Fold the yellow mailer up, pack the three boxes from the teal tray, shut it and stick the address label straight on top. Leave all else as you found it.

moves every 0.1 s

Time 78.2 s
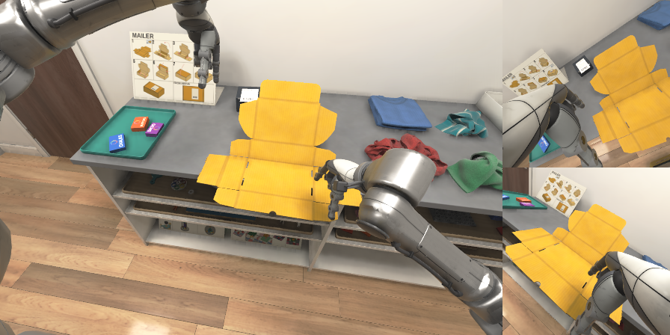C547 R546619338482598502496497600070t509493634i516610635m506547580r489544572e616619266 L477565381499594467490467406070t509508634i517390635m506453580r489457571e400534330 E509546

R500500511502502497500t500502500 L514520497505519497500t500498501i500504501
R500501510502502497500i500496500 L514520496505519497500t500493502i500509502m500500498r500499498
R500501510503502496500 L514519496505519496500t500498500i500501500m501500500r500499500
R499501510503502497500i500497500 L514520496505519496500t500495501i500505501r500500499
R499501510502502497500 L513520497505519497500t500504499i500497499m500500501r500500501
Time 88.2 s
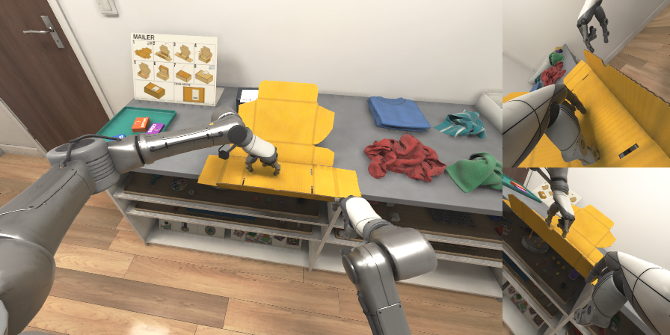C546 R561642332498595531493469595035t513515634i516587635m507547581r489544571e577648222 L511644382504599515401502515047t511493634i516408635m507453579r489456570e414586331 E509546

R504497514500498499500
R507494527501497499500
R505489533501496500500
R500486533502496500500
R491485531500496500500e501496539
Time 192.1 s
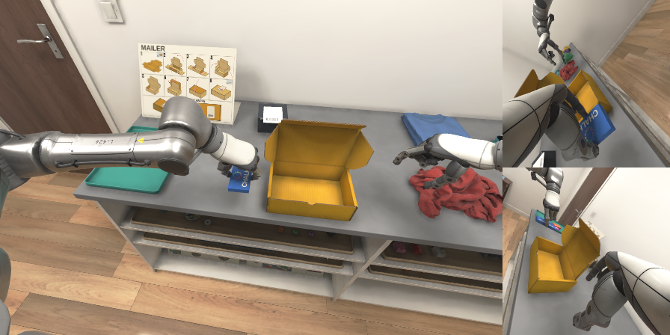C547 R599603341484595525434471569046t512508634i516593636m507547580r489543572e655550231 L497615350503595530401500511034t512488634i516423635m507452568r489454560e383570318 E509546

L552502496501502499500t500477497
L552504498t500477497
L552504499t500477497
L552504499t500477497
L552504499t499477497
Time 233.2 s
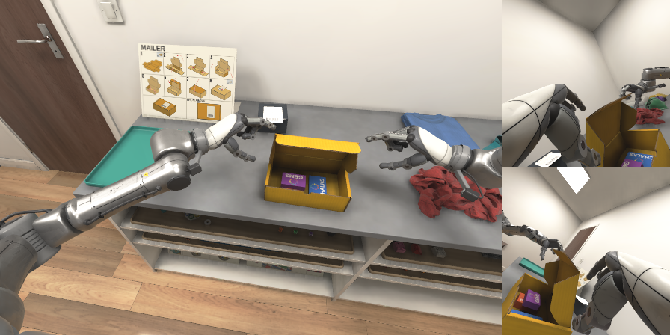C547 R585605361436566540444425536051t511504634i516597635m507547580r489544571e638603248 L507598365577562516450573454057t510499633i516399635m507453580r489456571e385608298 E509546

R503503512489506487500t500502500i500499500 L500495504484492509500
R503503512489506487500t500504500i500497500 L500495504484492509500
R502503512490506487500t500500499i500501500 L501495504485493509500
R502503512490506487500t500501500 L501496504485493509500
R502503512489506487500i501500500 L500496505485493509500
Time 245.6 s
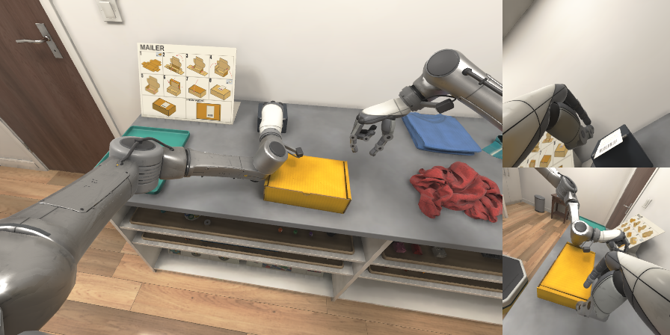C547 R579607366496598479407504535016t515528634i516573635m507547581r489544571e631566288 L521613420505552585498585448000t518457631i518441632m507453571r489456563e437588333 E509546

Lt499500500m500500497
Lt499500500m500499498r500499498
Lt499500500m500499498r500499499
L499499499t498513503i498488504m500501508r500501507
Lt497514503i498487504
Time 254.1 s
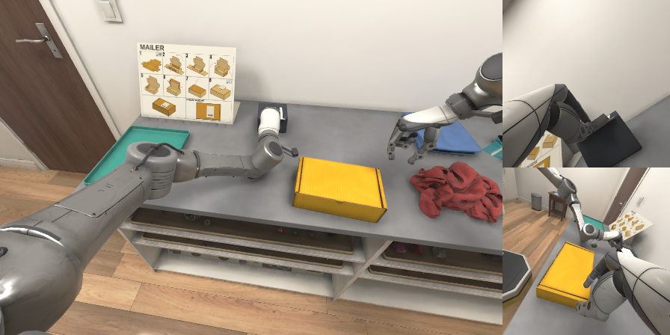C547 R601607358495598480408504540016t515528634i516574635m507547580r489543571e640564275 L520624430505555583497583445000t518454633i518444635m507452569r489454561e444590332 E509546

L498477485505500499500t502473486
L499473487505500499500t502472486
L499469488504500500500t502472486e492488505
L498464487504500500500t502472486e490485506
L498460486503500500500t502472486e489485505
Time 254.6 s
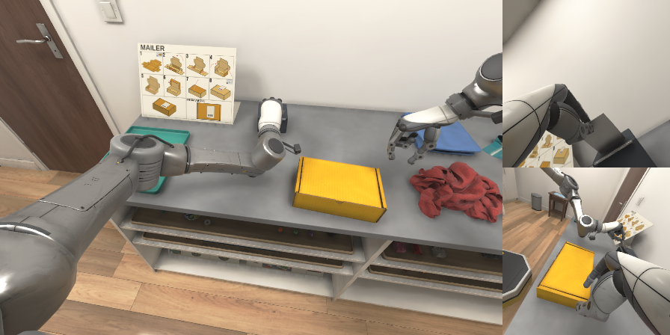C547 R601607358495598480408504540016t515528634i516574635m507547580r489543571e640564275 L520609423505549587497587451000t518454633i518444635m507451568r489454560e437586334 E509546

L500462482502500500500t502472485e491487504
L504465477t502472485e493488503
L512476471501501500500t502472486e501494502
L522488465501503500500t502472486e510503500
L529497460501503500500t502472486e518508499
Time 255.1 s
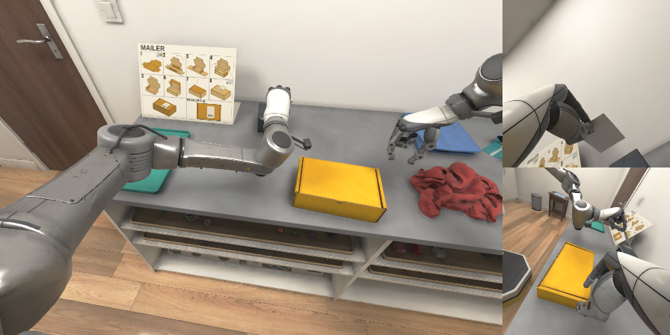C547 R602607358495598480408504540016t515528634i516574635m507547580r489543571e641564275 L524595412507547588496588453000t518454633i518444635m507451568r489454560e435581335 E509546

L532501458500503500500t502472486e522509498
L532501459500503500500t502472486e523510497
L531501459500503500500t502472486e525511496
L531501459500503499500t502472486e526510496
L531501459500503499500t502472486e528509495
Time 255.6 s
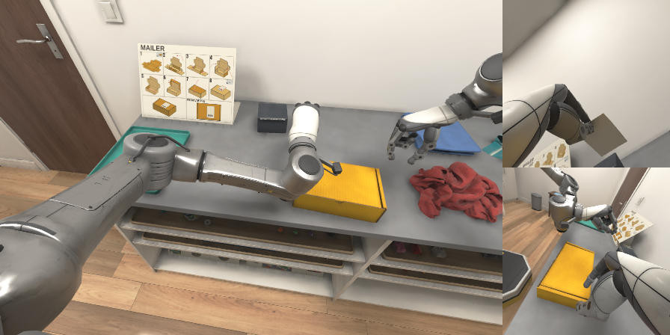C547 R601607358495598480408504540016t515528634i516574635m507547580r489543571e640564275 L542596389513547587494588453000t518454633i518444634m507451568r489454560e446586334 E509546

L531501459500503500500t501472486i507533480e529508494
L531501458500504500500t501472486e530508493
L531500458500504500500t501472486e531508492
L531500459500503500500t501472486e532508490
L531501461500503500500t501472486e532508489
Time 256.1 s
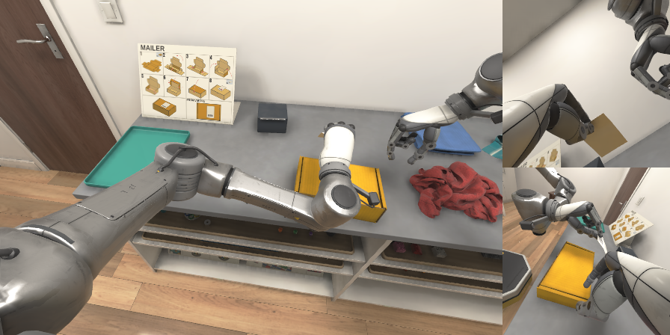C547 R601607358495598480408504540016t515528634i516574635m507547580r489543571e640564276 L557596370517547587491588454000t518454633i518444634m507451568r489454560e462590330 E509546

L529503463500503500500t501472486e531507488
L523508474500503500500t501472486
L515517491t501472486
L506519503t501472486
L501510504t501472486
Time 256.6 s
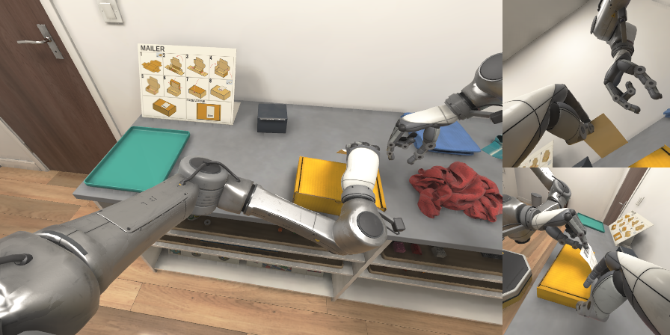C547 R601607359495598480408504540016t515528634i516574635m507547580r489543571e640564276 L570602358521547586489588454000t518454633i518444634m507451568r489454560e471595325 E509546

Lt501472486
Lt501473486
Lt501473486
L499503499t501473486
L498509499t501472486
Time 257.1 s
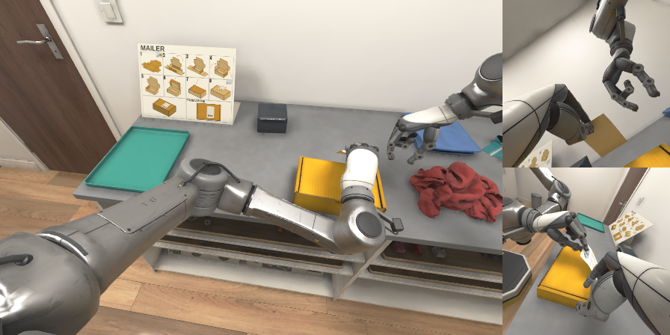C547 R601607359495598480408504540016t515528634i516574635m507547580r489543571e640564276 L570604358521547586489588454000t518454633i518445634m507451568r489454560e471596325 E509546

L498513498t501472486
L498513496t501472486e501505497
L497512492t500472486e502505497
L496510489t500472486
L496510486t500472486
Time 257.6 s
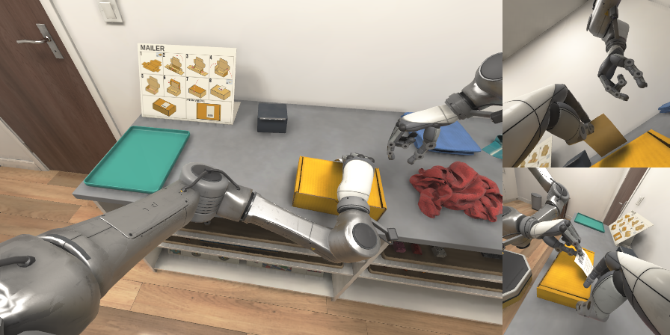C547 R601607359495598480408504540016t515528634i516574635m507547580r489543571e640564276 L569610356521547586489588454000t518454633i518445634m507451568r489454560e471599323 E509546

L495510485t500472486i507533479
R489501501t500501500 L495511486t500473486
R472506504t500506499i500496499m500500499r500500499e492505512 L496512487t500473486
R458510507t500501500i500500501m499500500r499500500e488507517 L496514489t500473486
R453510508t500502500i500499500r499500500 L496514490t500472486
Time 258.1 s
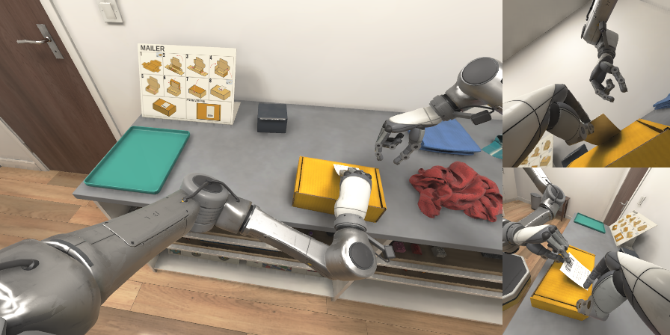C547 R592609361495598480408504540012t515531634i517572635m507547579r489543571e638566279 L567617349521547586489588454000t518455633i518445634m507451568r489454560e471604320 E509546

R454510508t500507499i501493499m500500498r500500498 L497514491t500472486
R457511507t499500500i500498500m500500501r501500500 L498514491t500472486
R464515504t499497500i499501500 L499511493t500473486e503504496
R475521500t499495501i499503501 Lt500473486
R487525497 Lt500473486
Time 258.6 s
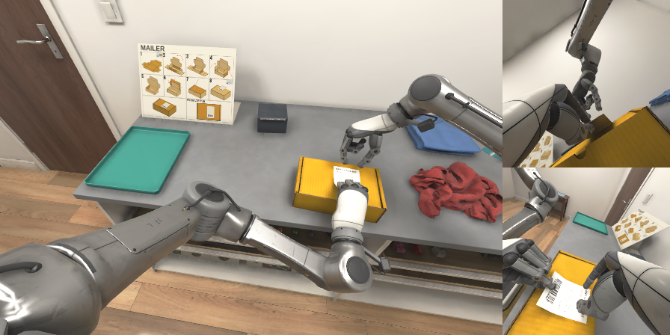C547 R573616364495598480408504540012t515531634i517571635m506547580r490543571e632572286 L567624346521547586489588454000t518455633i518445634m507451568r489454560e472607317 E509546

R495524496 Lt500472486
R498520496 Lt500472487
R498518497 Lt500473487
R498512498 Lt500473486
R500509497 Lt500472486
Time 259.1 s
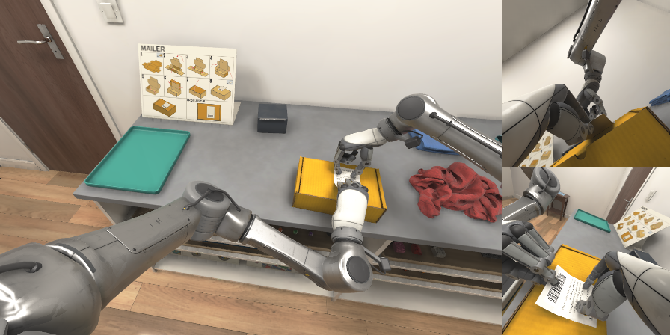C547 R571626363495598481408503540013t515529634i517569635m506547580r490543571e631577285 L567624346521547586489588454000t518455633i518445634m507451568r489454560e472607317 E509546

Ri499503501 Lt500472486
Lt500473486
Ri499504501 Lt500473487i507533479
L499499500499500500500t499486494i503518491
Ri499505501 L500497501498500501500t500499500i500501500
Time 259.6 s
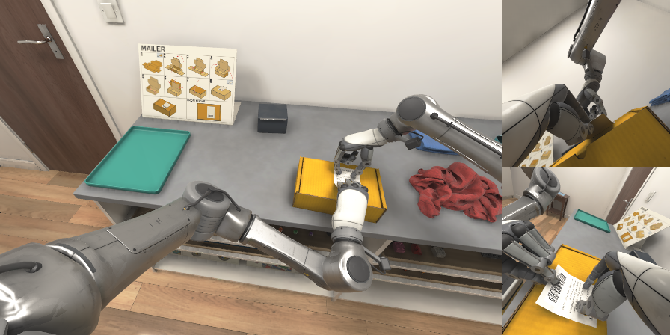C547 R571626363494598481408502540013t515529634i517570635m506547580r490543571e631577285 L567624346521547586489588454000t518455633i519445634m507451568r489454560e472607318 E509546

L500496502497500501500t500501500i500499500
Ri499505501 L500496502496500501500
R500508498i499505501 L500496502495500501500
Ri499506501 L500496502495500501500
L500497502492500502500t499503500i499497500
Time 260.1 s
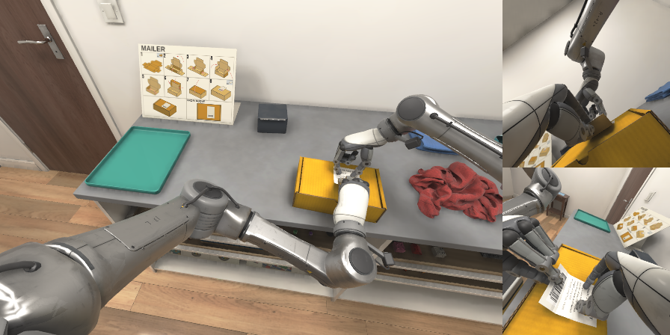C547 R571626364494598481408502540013t515530634i517570635m506547581r490543571e631577285 L568622347520554582487584448000t517457633i519443635m507451568r489454560e471606319 E509546

L500497502487500503500t499507500i498493500m500502503r500502504
Ri498506502 L500498502484500503500t498509501i498491500m500503505r500503507
Ri498507502 L500498502483500504500t498509501i499494501m500501508r500503507e499497503
L499498502482500504500t499507501m500500505r500501506
L499498502482500504500t499505501m500500503r500500504
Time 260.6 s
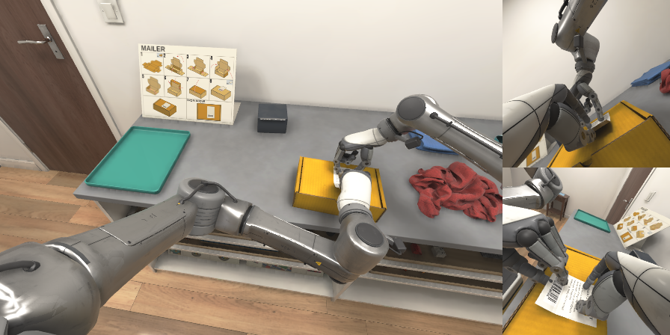C547 R571626364494598481408502540013t515529634i516570635m506547581r490543571e631577285 L568622348516576564482565426007t516467634i517434635m507454575r489457568e470605320 E509546

Ri498508502 L499499502482500504500m500500502
L499499501482500505500m500500502e504496501
Ri498509502 L498499498484500504500i500499500m500500502r500500501
L498498493488500503500t500501500m500500502
Ri498510502 L497497488t499503501i499498500m500500502
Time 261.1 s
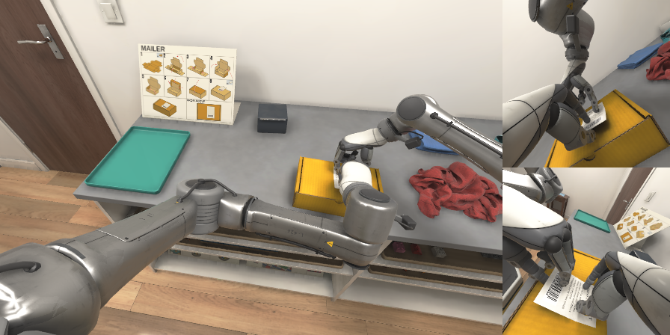C547 R571626363494598481408502540013t515530634i517569635m506547581r490543571e631577285 L567624347509592539479540411004t516464634i517433636m507454578r489457571e471605319 E509546

L497496483501500500500t499506501m500499502
Ri498511502 L496498483508500498500t500501500
Ri498511501 L496499485513500497500i500499500e499503499
Ri498511501 L496500486516499496500i500499500e499502500
L496500486518500496500i500499500
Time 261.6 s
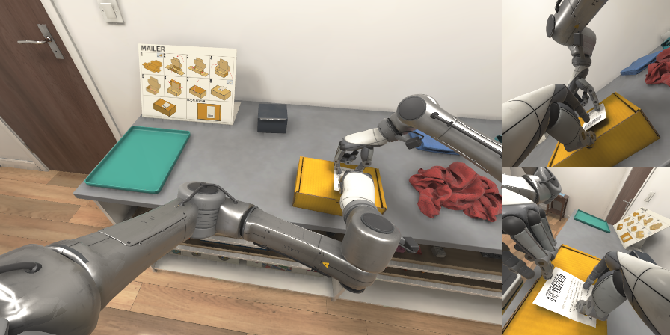C547 R571626364494598481408502540013t515529634i516570635m506547581r490543571e631577285 L566622339513584552480554418010t515468634i516431636m507453580r489457571e471607318 E509546

Ri498512502 L496500485518500496500t500501500i500498500
R500508498 L496500485518500496500
L497501488514500497500e501508493
L498501495507500498500
L499500500
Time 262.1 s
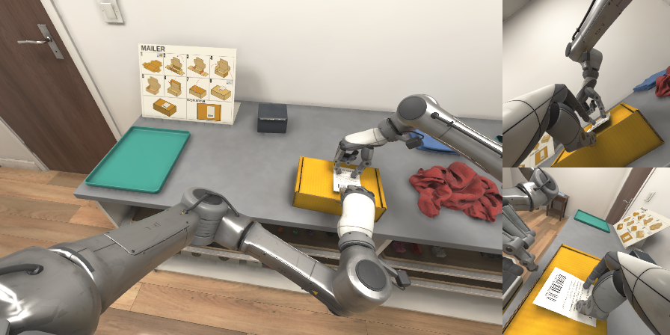C547 R571626364494598481408502540013t515530634i516571635m506547581r490543571e631577285 L564621334518567572484574435012t515469634i517430636m507453580r489457571e471610316 E509546

Ri498512502
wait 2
Ri497513502 L499500500
Ri497513501
L499501501
hold
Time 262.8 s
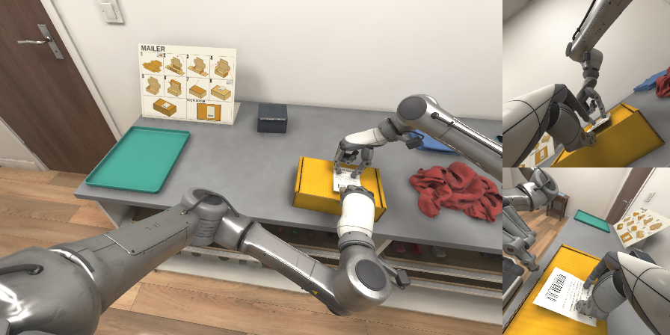C547 R571626364494598481408502540014t515530634i516571635m506547581r490543571e631577285 L564621334518567572485574435012t515469634i517430636m507453580r489457571e471610316 E509546

Ri498513502
hold
R500508500 L499501499501500500500
R501506504 L498512496505500499500e496514489
R502505510 L497524493510500497500e493527478
R503504514i497513502 L497530492513500497500e492530474
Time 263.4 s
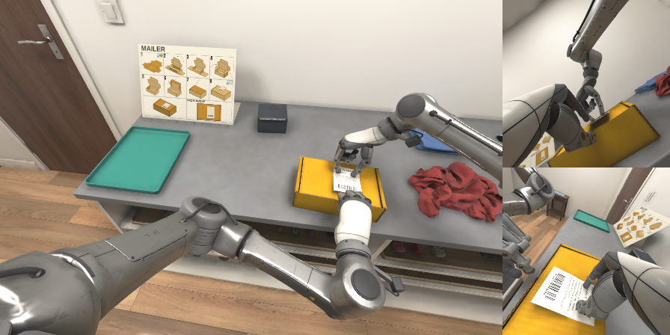C547 R572626366494598481408502540014t515529634i517573635m506547581r490543571e630577287 L564626333518561577486579440012t515469634i517429636m507453580r489457571e470615312 E509546

R504503514 L497530492513501497500e494526476
R503503508 L498525495510501497500e495519482
Ri497509501 L499518500507501498500e497512488
Ri497507500 L500509505504500499500
R500504499i497505500 L501504509
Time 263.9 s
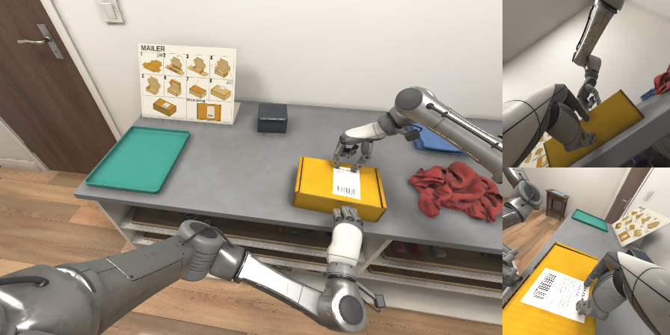C547 R573625369494598480408502539017t515529634i516577637m506547581r490543571e628577289 L564637332521547586489588454012t515469634i517429636m507453580r489457571e468624303 E509546

R498505493i497504500 L501501507
R497505486i498502500e507499492 L500500503
R495505478i499501500
R494505474i499498500
R494505473i499497500 Li499498500
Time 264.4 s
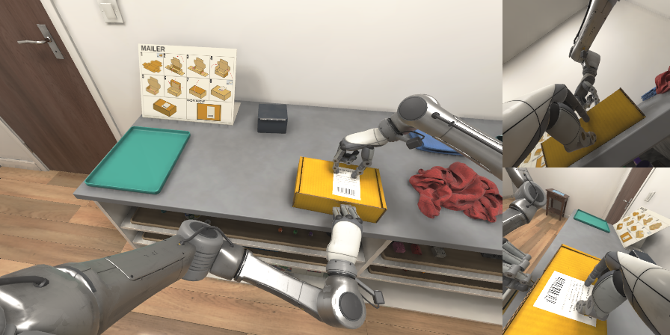C547 R571626362494598481408502540018t515529634i515579636m506547581r490543571e632576284 L564637333521547586489588454011t515469634i517431635m507453580r489457571e468624303 E509546

R494504474i500496500 Li499498500
R494504474i500495499
R494504474i500495499
R493503474i500495499 Li499497501
R494503475i500496500
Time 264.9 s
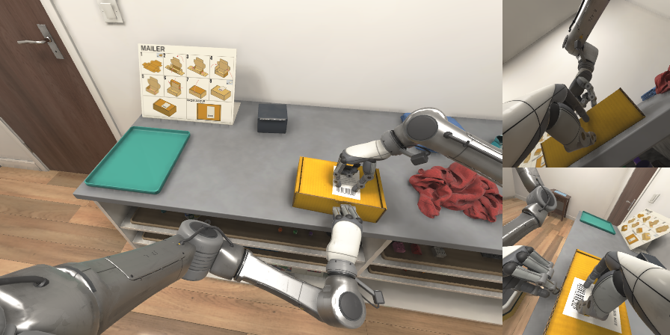C547 R568627350495598481408503540015t515529634i516573635m506547580r490543571e638577276 L564637333521547586489588454011t515469634i516430635m507453580r489457571e468623303 E509546

R496502483i500497500
R498499493i500498500 L498499498t500501500i500495501
R499485498 L494497488t500502500i500494500
R501470499i500500499 L489494477t500501500i500496500e491515485
R506463498500501499500i500501500 L481488476t500504500i500497500e481522480
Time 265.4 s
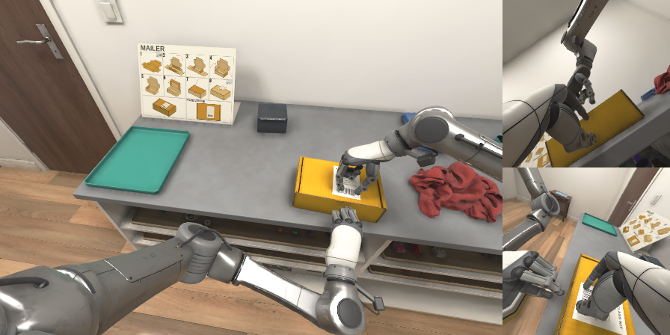C547 R567621345495598480408503540013t515529634i516570635m506547580r490543571e639574273 L562636329521547585489588454015t515471634i516425636m507453580r489457571e466626300 E509546

R512467496501503499500t500499500i500502500 L474484482t500502500i500501500e476517486
R522475495502505499500t500497500i500504501 L471482487t499505500i500497500e474511494
R531482494503506498500t500499500i500502500 L469482490t500501500i500500499e472511492
R535487492503507498500t500496500i500505500 L468482491t500504500i500497500e472509494
R536487492504508498500t500499500i500501500 L470482491t499505500i500495500e474507493
